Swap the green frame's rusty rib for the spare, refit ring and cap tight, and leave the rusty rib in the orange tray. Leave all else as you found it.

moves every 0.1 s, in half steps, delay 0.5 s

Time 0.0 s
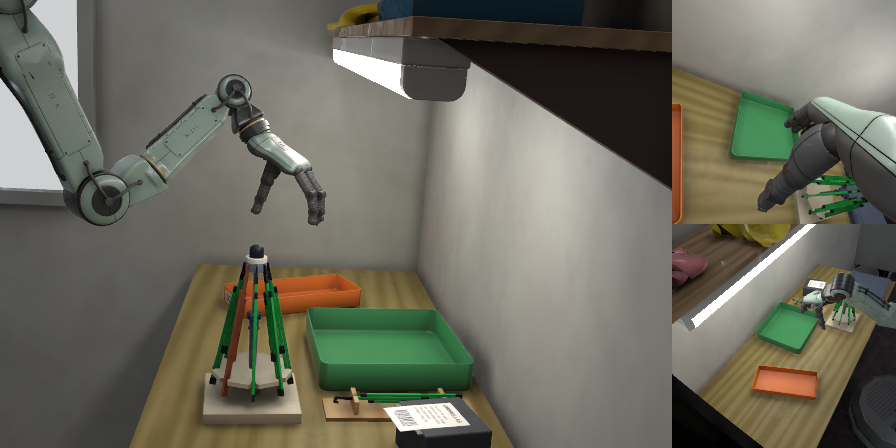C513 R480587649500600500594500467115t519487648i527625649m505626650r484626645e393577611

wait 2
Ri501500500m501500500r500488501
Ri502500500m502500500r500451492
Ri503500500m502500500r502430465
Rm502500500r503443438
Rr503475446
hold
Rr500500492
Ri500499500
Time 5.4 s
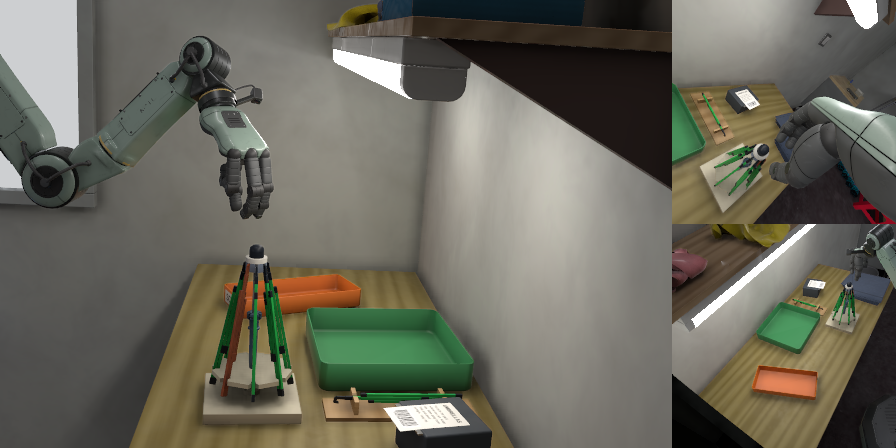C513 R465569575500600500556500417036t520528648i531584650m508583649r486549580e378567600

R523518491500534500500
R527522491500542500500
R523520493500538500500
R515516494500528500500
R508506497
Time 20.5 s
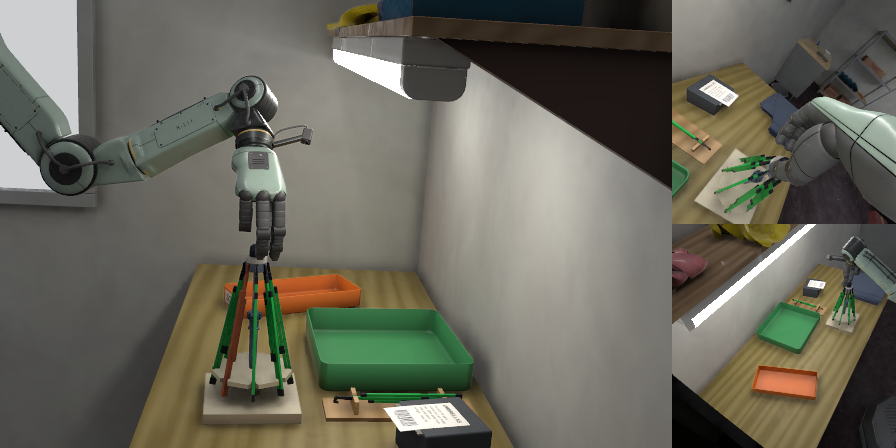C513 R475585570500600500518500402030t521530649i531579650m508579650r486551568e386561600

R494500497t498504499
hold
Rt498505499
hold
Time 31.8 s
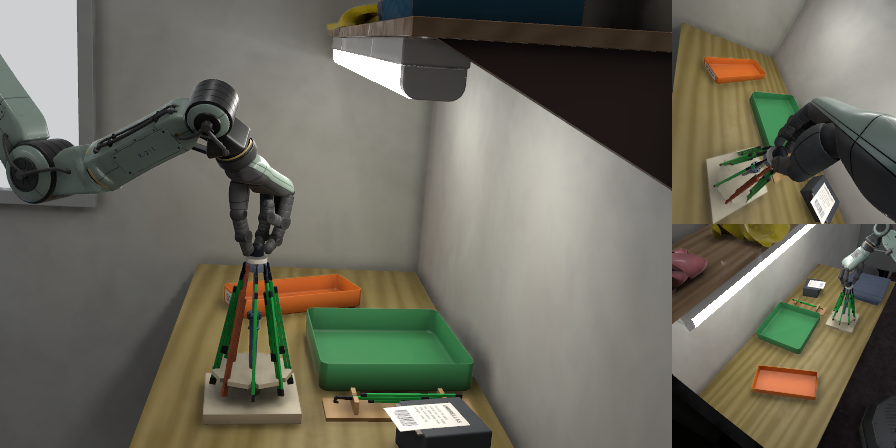C513 R471585572501600499557501582016t520539649i531573650m508574650r486550568e382560576

hold
R500500500500500500500
Rt498509497
hold
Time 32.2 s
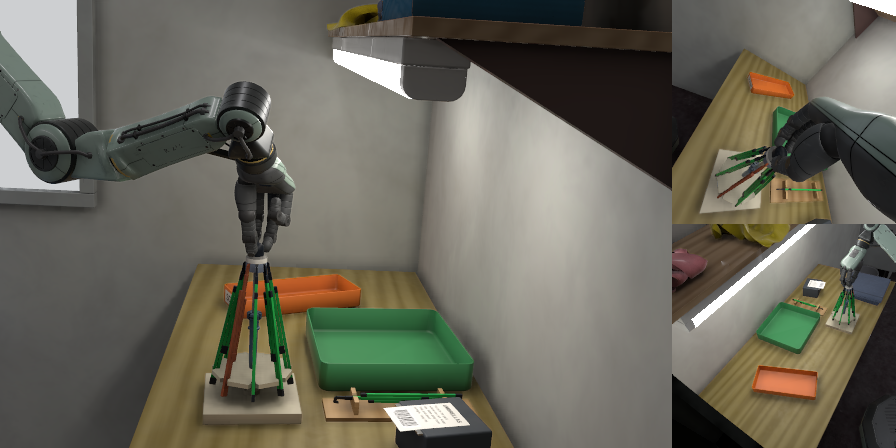C513 R471585572500600500527500596016t521538649i531574650m508574650r486552567e391550572

hold
R500500500
hold
hold
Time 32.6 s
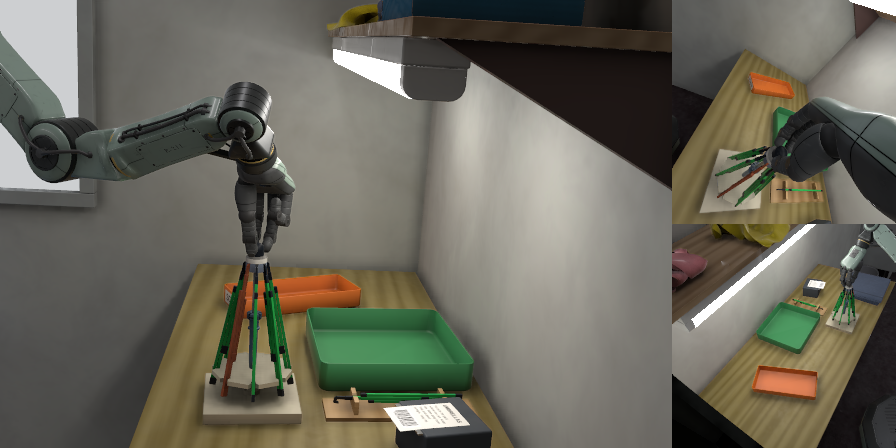C513 R471585572500600500527500596016t520539649i531574650m508574650r486552567e391550572

hold
hold
R502496500t499505499i500497499m500498499
R502492498500502500500t500501500i500499500m500499500
R500492498500504500500t500499500i500501500m500501500
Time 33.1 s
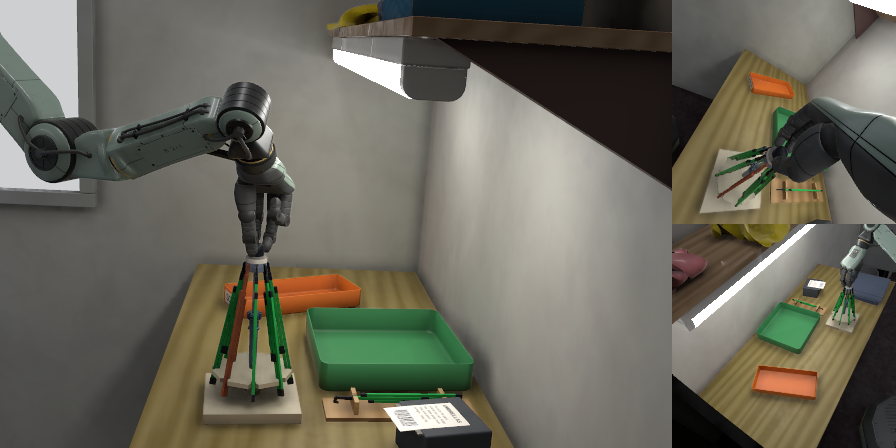C513 R471585572500600500527500596016t520538648i531573650m508574650r486552567e391550572

R500496500
R500500500500502500500t500499500i499501500m500501500
R500506500500508500500t500499500
R500506500500538500500t500496500i500504500m500504500
R498504500500568500500i500505500
R496502500500580500500t500498500
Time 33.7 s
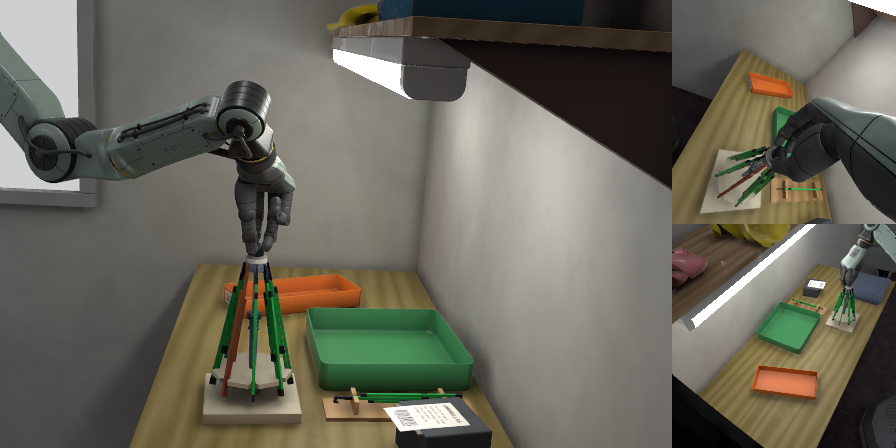C513 R471584572500600500528500596018t520537649i531574650m508576651r486552567e391550572

R496500500500582500500t500499500r500498504
R498500502498582498500r500497507
R500502504498582500500r500497508
R500500504500582500500r500499507
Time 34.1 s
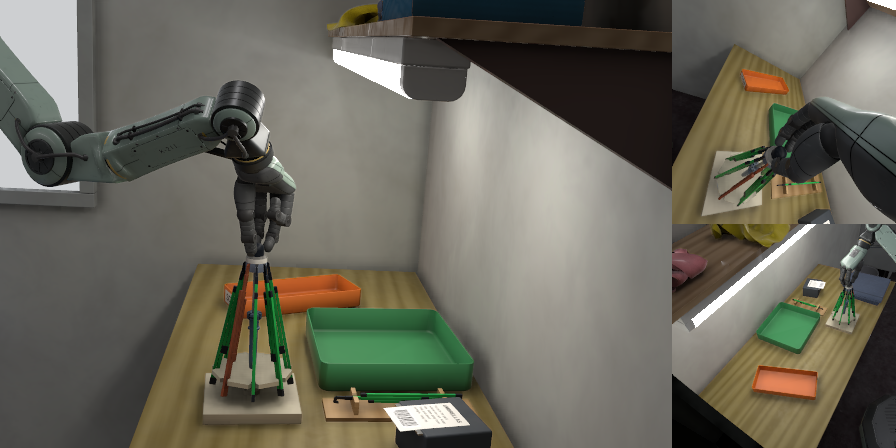C513 R472585572500600500541500591022t520536649i531576650m508577650r486552567e388553573

R500500502500580500500r500500505
R498500502498578500500r500500503
R500500502498576500500
R500502502498576500500
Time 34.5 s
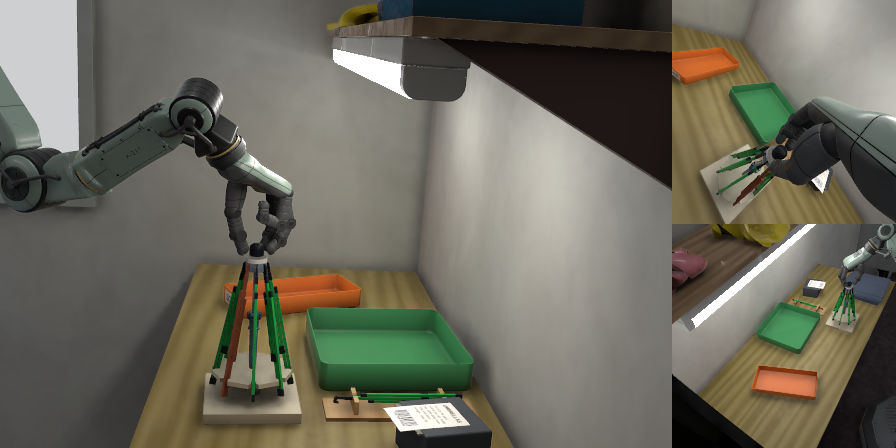C513 R471585571500600500587500550027t520533649i531580650m508580650r487550571e376566580

R500502502498578500500
R502502504498578500500
R502500504498580502500
R502500502498582502500
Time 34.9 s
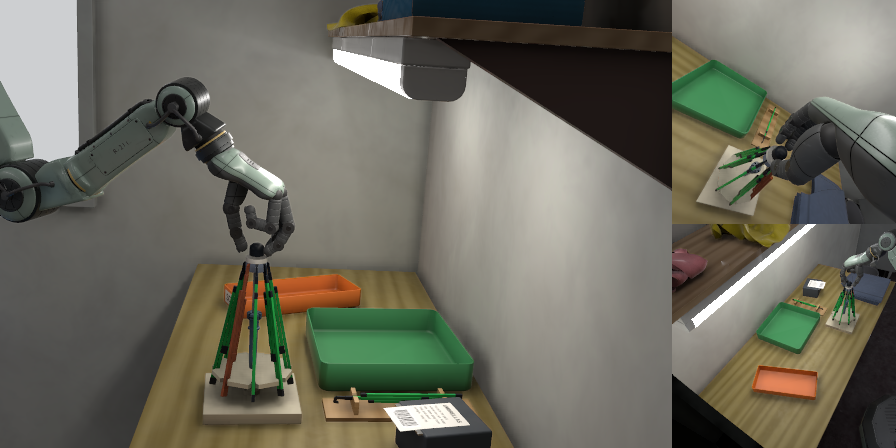C513 R471585572500600501600500490028t519533649i531580650m508580650r487549579e369572588

R502502502498582502500
R502500502498582502500
R500498502498568502500t500503500i500496500m500496500
R500500502500536504500t500505500i500494500m500494500
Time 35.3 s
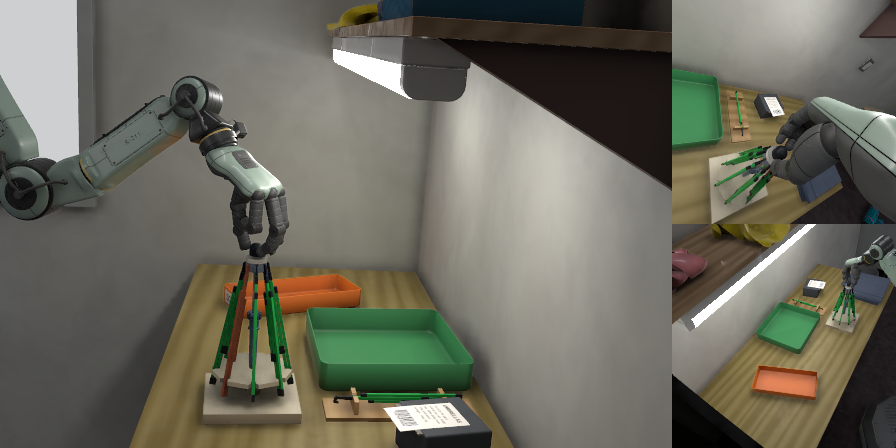C513 R471585572501600501577500436028t519533649i531580650m508580650r487549579e371572596

R498500500500494504500i500494500m500494500
R498500498500450502500t500504500i500494499m500499499
R498500500500424500500t500499500i500498499m500498499
R496500500500416500500t500503499i500498499m500497499
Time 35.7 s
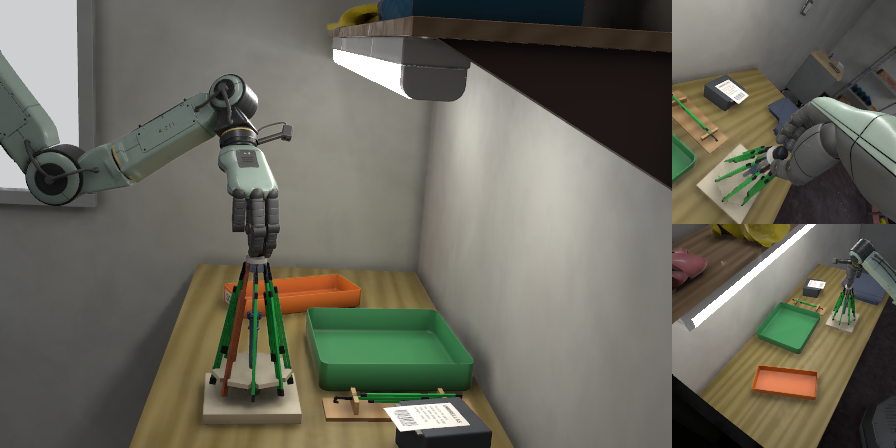C513 R472585572501600500524500403028t519533649i531580650m508580650r487549579e382565601

R498502500500414500500t500508498i499496499m500495499r500500497
R498500500500416500500t500510498i499494499m500494498
R498500498502420498500r500500496
R498500498502420498500i499494498r500500497
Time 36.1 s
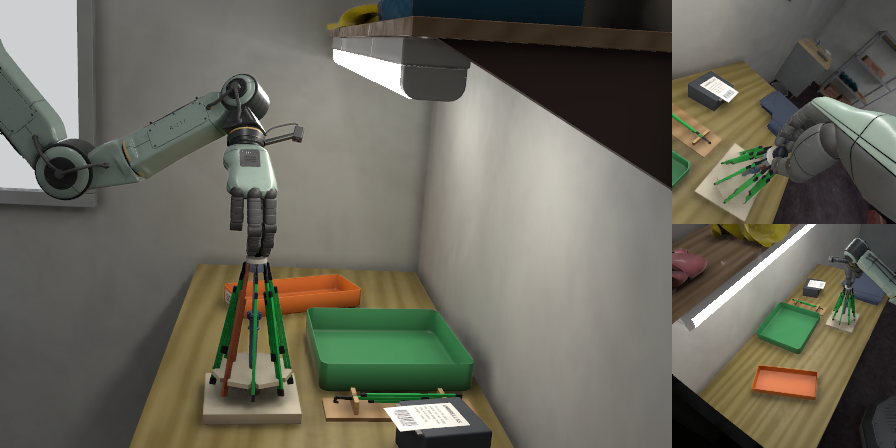C513 R472585572500600500526500403018t520537649i531574650m508575650r487549579e382564601

R498500498502420500500t501509497m500494498r500500497
R500502498502422500500r500500497
R500502498502422500500r500501497
R500500498500420500500
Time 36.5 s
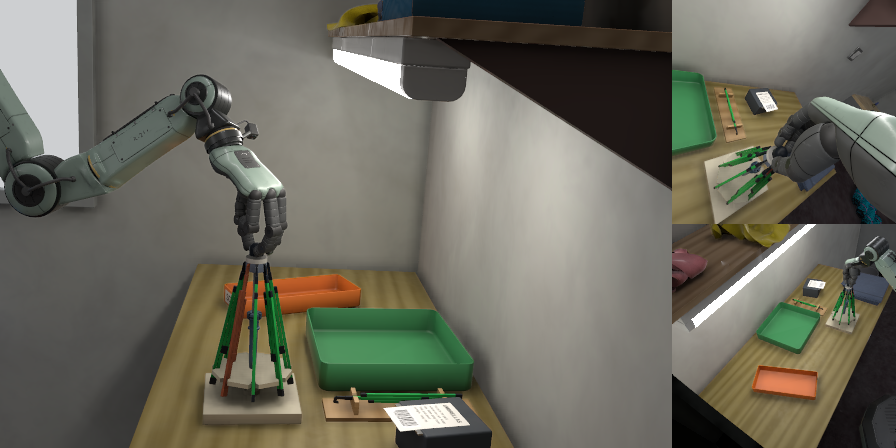C513 R471585572499600499578500438017t520538649i531574650m508574650r487549577e372571596

R500500498500416500500r500501497
R500500498502416502500
R500500496502416502500r500501497
R501498496502414502500
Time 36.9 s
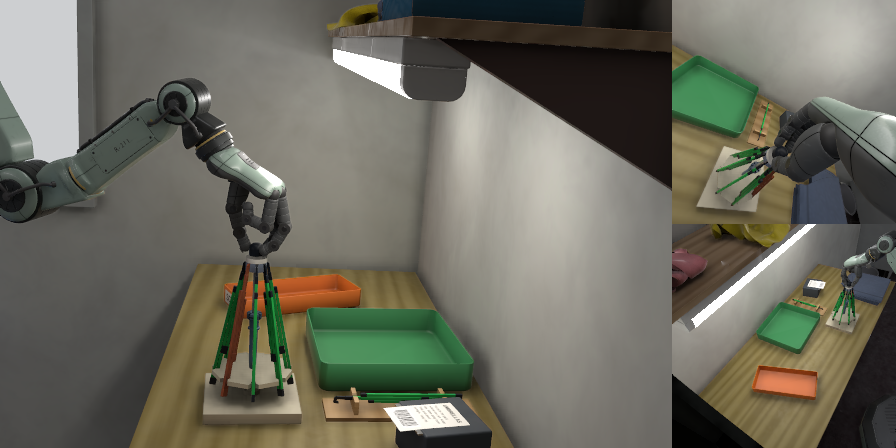C513 R471585572500600500600500494016t520538648i531573650m508574650r487549573e369572588

R502496498502414502500
R500492498502418500500
R500492498502446500500
R500494500500478502500
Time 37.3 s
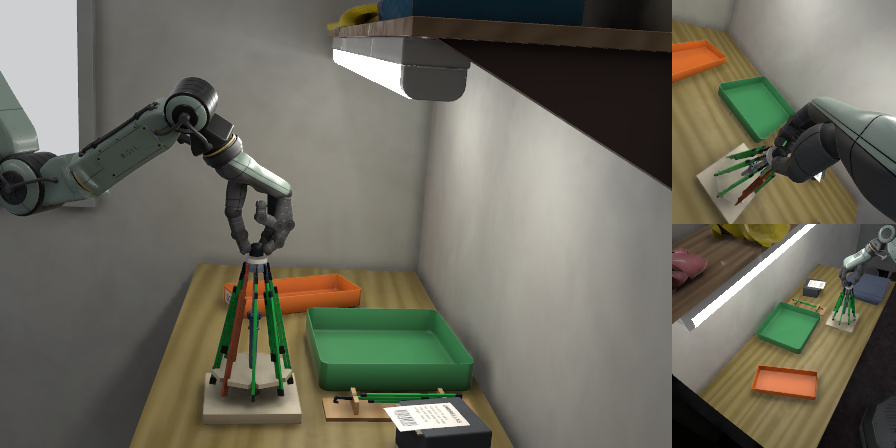C513 R471585572500600499585500553016t520538648i531573650m508574650r487550569e376565580

hold
R498498500500500500500
hold
hold
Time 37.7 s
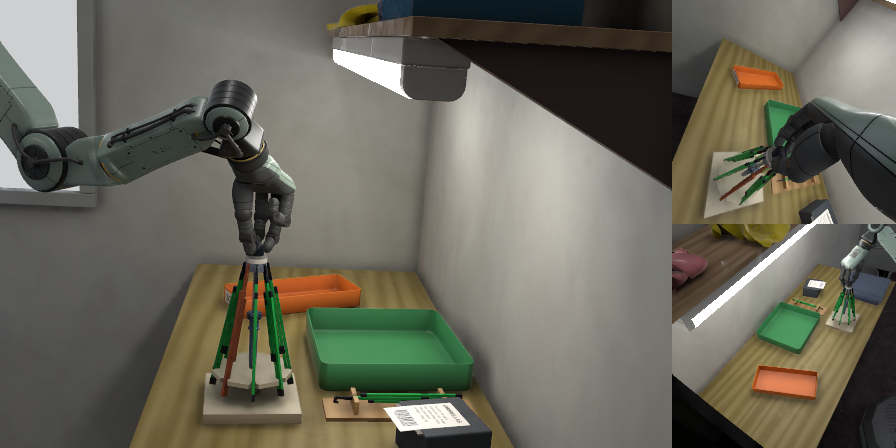C513 R471584572501600500536500593016t520538648i531573650m508574650r486551568e389553573

R502492500500506500500
R500482500500514500500
R501472506500518500500
R504464516500516500500
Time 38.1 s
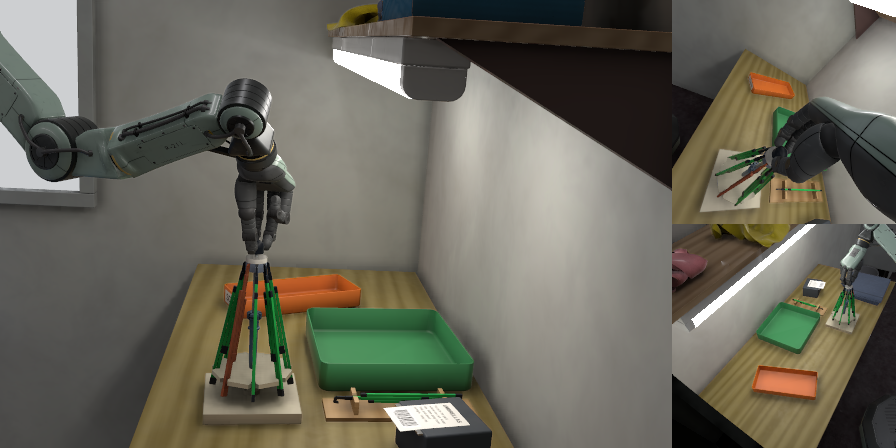C513 R471584572500600500526500596016t520538648i531573650m508574650r486551568e392550572

R513464543
R521472572498500502500
R509506588499496504500
R487542588498496502500
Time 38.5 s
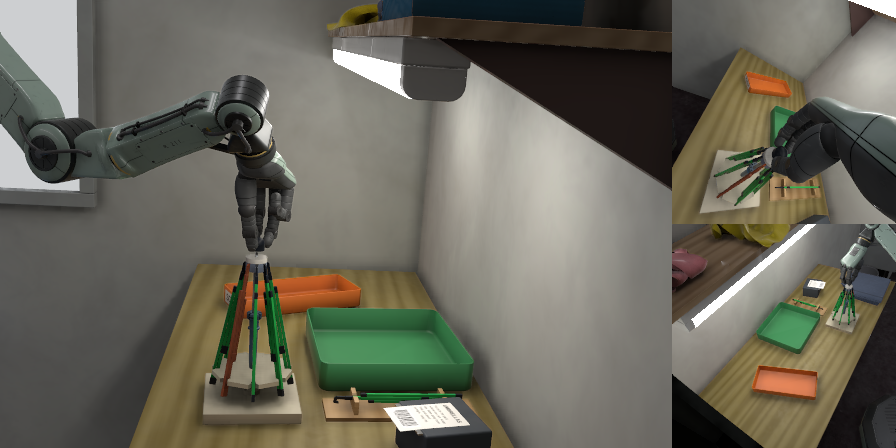C513 R472582571500600500532500595016t520538648i531573650m508574650r486551568e391550572

R467572573500496500500t499509498i499496499r500501500
R458588553
R455598540
R456600536
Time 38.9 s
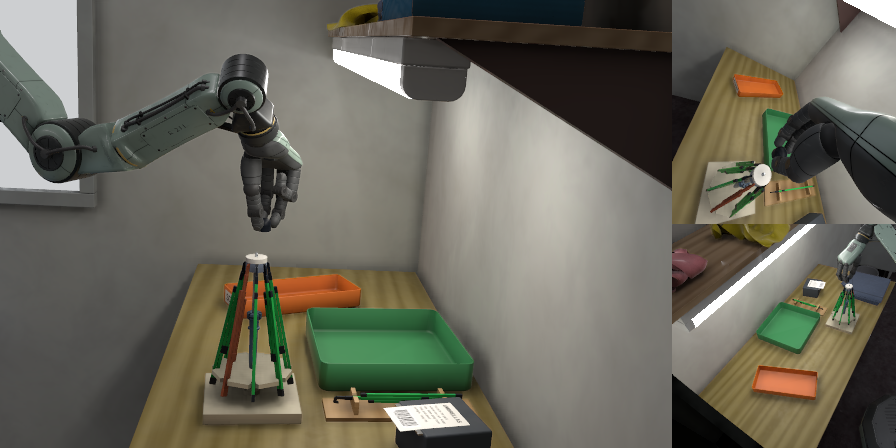C513 R474575581500600499538501593016t520538648i531573650m508573650r486551568e393550576

R458602535
R460602533500498498500
R460602531502498498500
R460602531
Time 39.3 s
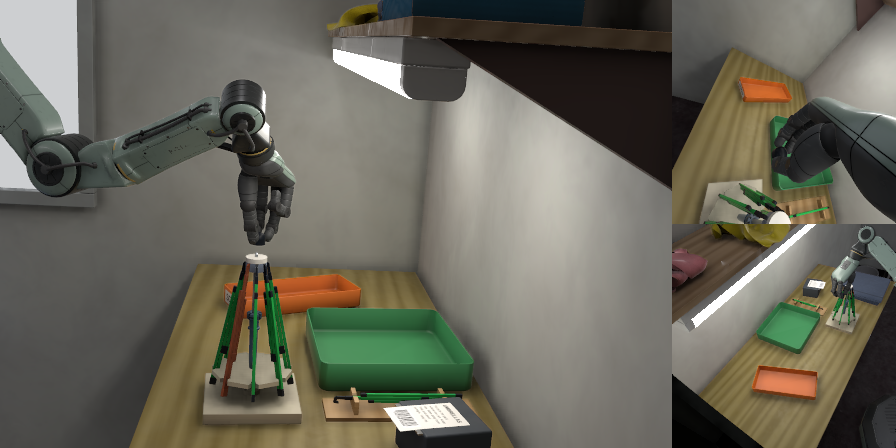C513 R469589597498600498535502593016t520538648i531573650m508573650r486551568e385560586

R461602531
R463602531500498498500
R469596528
R475584523502498498500
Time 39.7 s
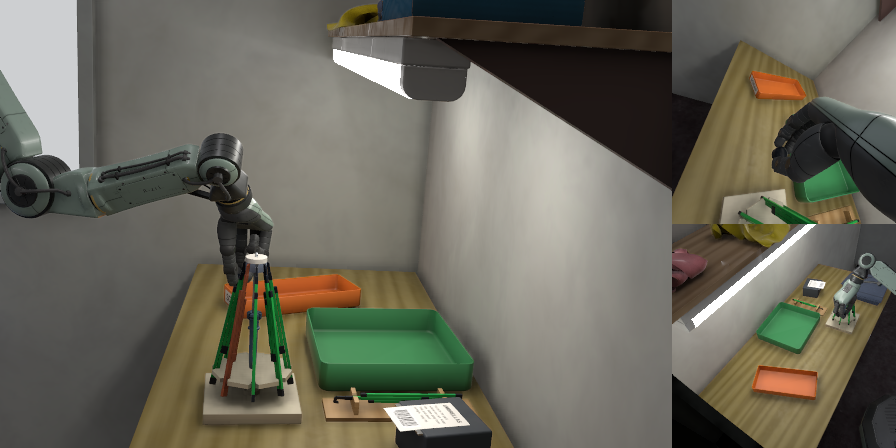C513 R459612605499600499535502594016t520538648i531573650m508573650r486552568e371571591

R484566514
R495550505
R500532500
R500518500
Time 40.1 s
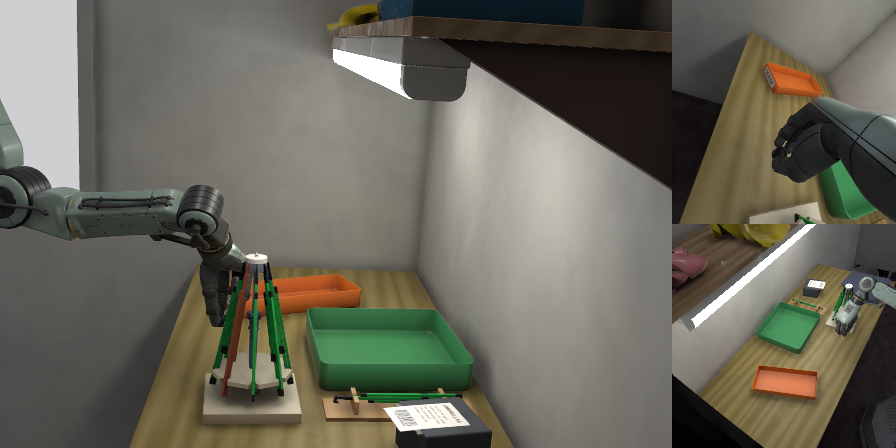C513 R451635612499600499534501594016t520538648i531573650m508573650r486552568e361577595

R500508500
hold
hold
Rt500506499i500498500m500497499
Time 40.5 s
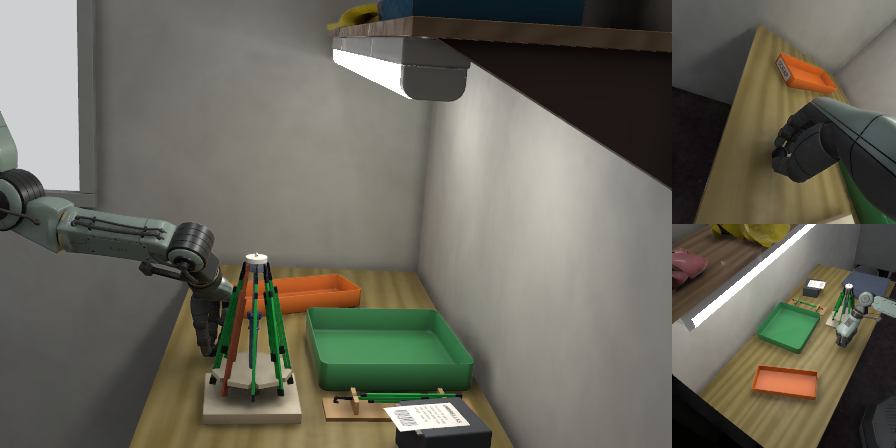C513 R447650615500600500533500594016t520538648i531573650m508573650r486552568e358578596

R500502500500502500500t500501500i500499500m500499500
Rt500499500i500501500m500501500
hold
Rt500499500i500501500m500501500
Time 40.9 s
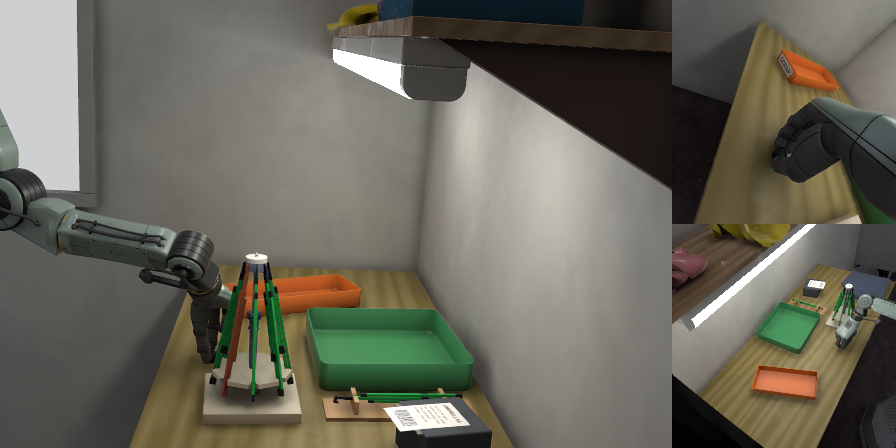C513 R447653615500600500533500594016t520538648i531573650m508573650r486552568e359577596

Rt500498500i500501500m500501500
Rt500495500i500505500m500504500
R500498500500498500500t500491500i499510499m500510499r500498505
R500480500t500490500i499512499m500512499r500497507
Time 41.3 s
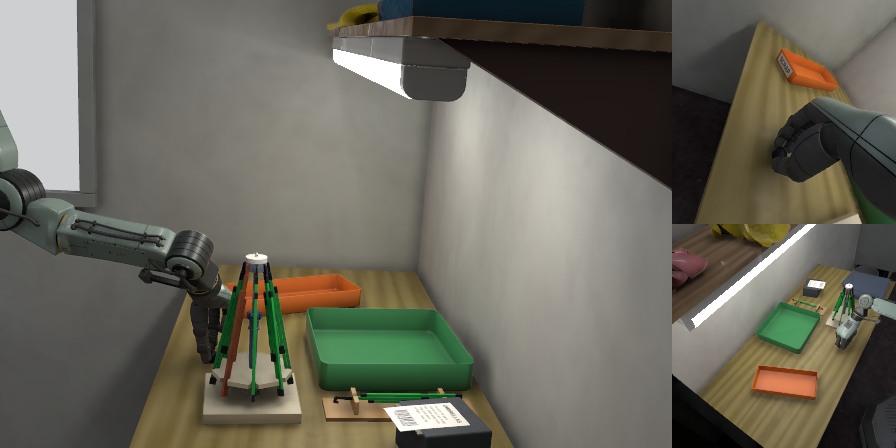C513 R447653615501600500534500594018t520537649i531574650m508574651r486552568e358578596

R501458496500500500500t500491500i500510500m500510500r500497508
R508438485498508500500t500495500m500505500r500499506
R517420474498518498500m500501500r500500504
R524408463496524497500r500500503
R529402454496526497500
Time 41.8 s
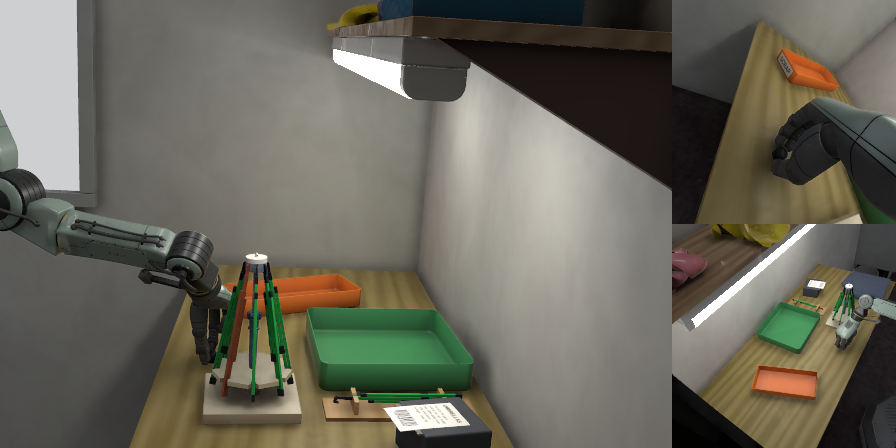C513 R447653615500600500534500594028t519532649i531579650m508580650r487551569e358578596

R529398456498524496500r500500501
R527398456498520498500
R525398459498516500500
R525396459498514498500
